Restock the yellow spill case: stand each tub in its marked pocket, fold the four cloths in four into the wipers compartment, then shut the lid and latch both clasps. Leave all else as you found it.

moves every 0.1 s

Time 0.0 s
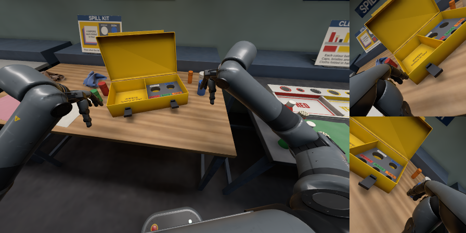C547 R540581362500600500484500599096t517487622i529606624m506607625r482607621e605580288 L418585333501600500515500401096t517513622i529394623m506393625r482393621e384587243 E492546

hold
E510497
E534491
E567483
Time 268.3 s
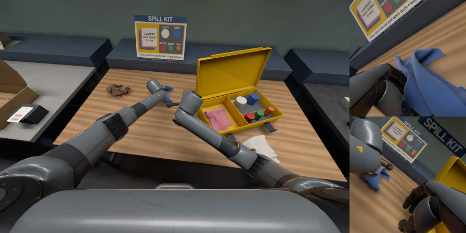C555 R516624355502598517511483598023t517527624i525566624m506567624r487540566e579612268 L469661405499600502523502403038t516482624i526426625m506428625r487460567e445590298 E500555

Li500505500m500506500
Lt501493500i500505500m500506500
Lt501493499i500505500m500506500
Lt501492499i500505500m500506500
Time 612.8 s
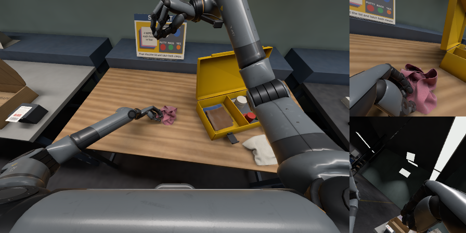C555 R486539360430567477436426479000t514538623i524548624m506550624r487541562e570564308 L477657353572567480478494403016t517469624i525437624m506437625r487460567e396594265 E500555

Ri500504500
Ri500504500
Ri500504500 L499499500t500503500i500497501m500498500
Ri500504500 L497496500t500504500i500496501m500495500
Ri500504500 L495493500i500497500
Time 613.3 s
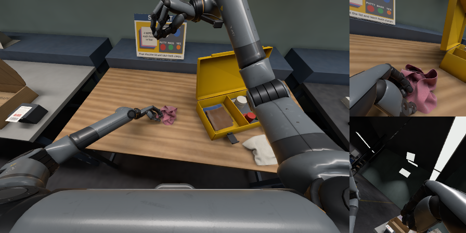C555 R486539360430567477436426479000t514538623i524548624m506550624r487541562e570564308 L476656353572567480478494403020t517472624i525435625m506435625r487460567e396593265 E500555

Ri500504500 L493490500m500498500
Ri500504500 L492489500
Ri500504500 L492489501i500499500
Ri500504500 L494489501501501501500
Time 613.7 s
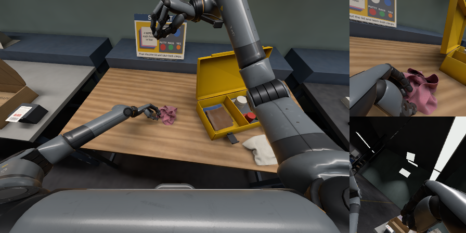C555 R486539360430567477436426479000t514538623i524548624m506550624r487541562e570564308 L473651354572567480478494403024t517473624i525433625m506433625r487460567e393591264 E500555

Ri500504500 L495491501502502501500
Ri500504500 L498492501503503501500
Ri500504500 L500494501505504501500
Ri500504500 L501493502507505502500
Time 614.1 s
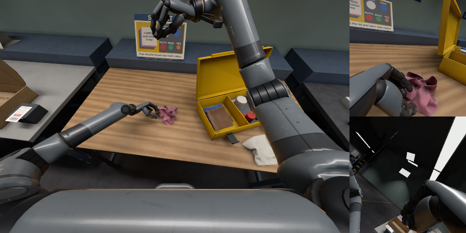C555 R486539360430567477436426479000t514538623i524548624m506550624r487541562e570564308 L472648354570569480474498403024t517473624i525433625m506433625r487460567e392589264 E500555

Ri500504500 L501493502508505502500
Ri500504500 L501492502509506503500
Ri500504500 L502493502510506503500
Ri500504500 L502492502510507502500
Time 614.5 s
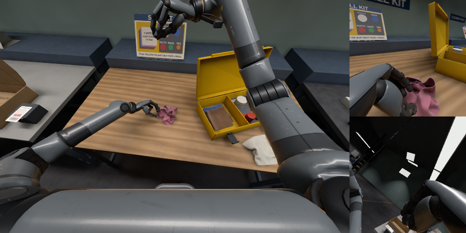C555 R486539360430567477436426479000t514538623i524548624m506550624r487541562e570564308 L472645355565575485465511407024t517473624i525433625m506433625r487460567e392589264 E500555

Ri500504500 L502492501509507502500
Ri500504500 L501492502509506503500
Ri500504500 L501492502509506503500
Ri500504500 L502492502509506502500
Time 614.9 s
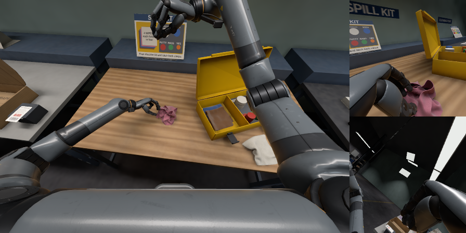C555 R486539360430567477436426479000t514538623i524548624m506550624r487541562e570564308 L473642356560579489456522413024t517473624i525433625m506433625r487460567e392589264 E500555

Ri500504500 L502492502509507502500
Ri500504500 L502493501509507503500
Ri500504500 L501493502510506503500
Ri500504500 L501492502510506502500
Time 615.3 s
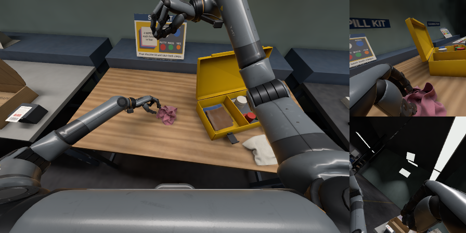C555 R486539360430567477436426479000t514538623i524548624m506550624r487541562e570564308 L473639357556583496447532422024t517473624i525433625m506433625r487460567e392589265 E500555

Ri500504500 L502493502509506502500e500498503
Ri500504500 L503495502508506503500
Ri500504500 L504497502508506503500
Ri500504500 L505499502507505502500
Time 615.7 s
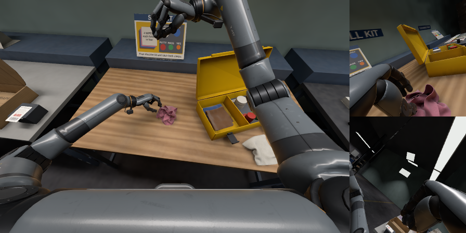C555 R486539360430567477436426479000t514538623i524548624m506550624r487541562e570564308 L475637359552585501438539431024t517473624i525433625m506433625r487460567e392589266 E500555

Ri500504500 L504500502505504501500
Ri500504500 L503501502504503501500
Ri500504500 L503501502504502501500
Ri500504500 L504501502503502501500
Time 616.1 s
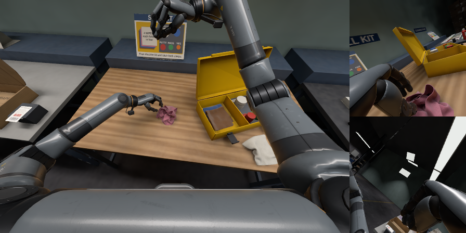C555 R486539360430567477436426479000t514538623i524548624m506550624r487541562e570564308 L476637360551586504435542437024t517473624i525433625m506433625r487460567e394590267 E500555

Ri500504500 L504501502503503501500
Ri500504500 L504501502504503501500
Ri500504500 L504501502504502501500
Ri500504500 L504501501504502501500
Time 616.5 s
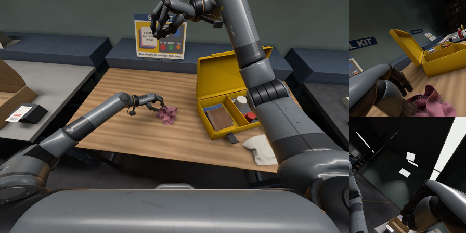C555 R486539360430567477436426479000t514538623i524548624m506550624r487541562e570564308 L477638361550586507432544441024t517473624i525433625m506433625r487460567e395591268 E500555

Ri500504500 L504501501504503501500
Ri500504500 L503501502504503501500
Ri500504500 L503500502503502501500
Ri500504500 L504501502503502501500
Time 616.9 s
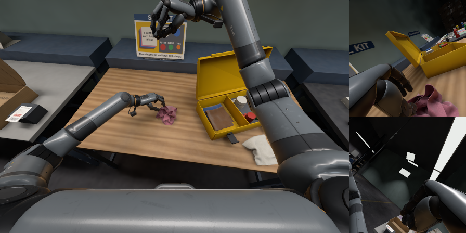C555 R486539360430567477436426479000t514538623i524548624m506550624r487541562e570564308 L479638361549587510429546446024t517473624i525433625m506433625r487460567e397592268 E500555

Ri500504500 L504501502504503501500
Ri500504500 L504501502504503501500
Ri500504500 L503501502504502501500
Ri500504500 L503502501504502501500
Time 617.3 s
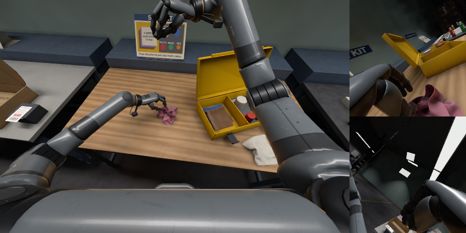C555 R486539360430567477436426479000t514538623i524548624m506550624r487541562e570564308 L481639363548587513426548452024t517473624i525433625m506433625r487460567e398593269 E500555

Ri500504500 L504501501504503501500
Ri500504500 L504501502503503501500
Ri500504500 L503501502503502501500
Ri500504500 L503501502504502501500
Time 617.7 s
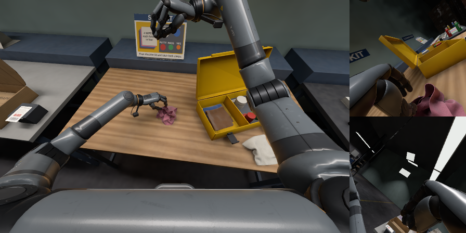C555 R486539360430567477436426479000t514538623i524548624m506550624r487541562e570564308 L482639363547587515424549457024t517473624i525433625m506433625r487460567e400594270 E500555

Ri500504500 L504501501504503501500
Ri500504500 L504501501504503501500
Ri500504500 L504501502504502501500
Ri500504500 L504502503504502501500
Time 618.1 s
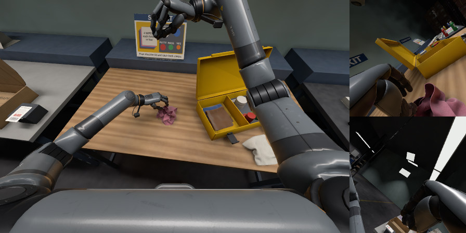C555 R486539360430567477436426479000t514538623i524548624m506550624r487541562e570564308 L484640364547586519422550463024t517473624i525433625m506433625r487460567e402595271 E500555

Ri500504500 L506503503502502501500
Ri500504500 L508504503501501501500
Ri500504500 L508506503
Ri500504500 L506506502
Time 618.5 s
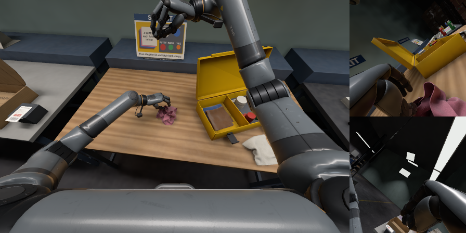C555 R486539360430567477436426479000t514538623i524548624m506550624r487541562e570564308 L487642366546587520420550465024t517473624i525433625m506433625r487460567e404596273 E500555

Ri500504500 L506504502
Ri500504500 L506504502
Ri500504500
Ri500504500
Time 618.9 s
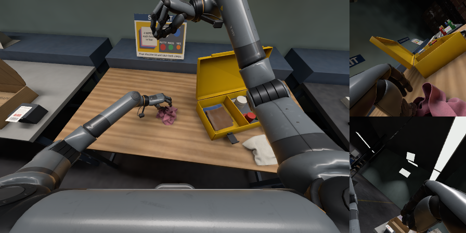C555 R486539360430567477436426479000t514538623i524548624m506550624r487541562e570564308 L489644366546587520421550465024t517473624i525433625m506433625r487460567e406597274 E500555

Ri500504500
Ri500504500 L500500500
Ri500504500
Ri500504500 L501501500
Ri500504500 L503502501
Ri500504500 L505504501
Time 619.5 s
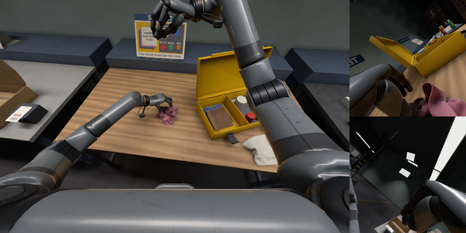C555 R486539360430567477436426479000t514538623i524548624m506550624r487541562e570564308 L489644367546587520421550465024t517473624i525433625m506433625r487460567e407598274 E500555

Ri500504500 L505504501
Ri500504500 L504504501
Ri500504500 L504504501
Ri500504500 L505504501
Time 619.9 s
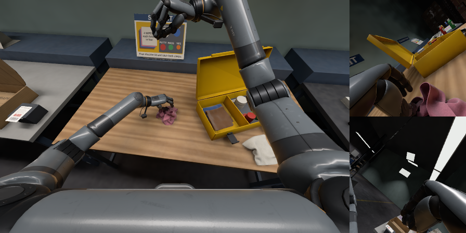C555 R486539360430567477436426479000t514538623i524548624m506550624r487541562e570564308 L492646367546587520421550465024t517473624i525433625m506433625r487460567e409598275 E500555

Ri500504500 L505503502
Ri500504500 L505502502
Ri500504500 L505502501
Ri500504500 L505502501
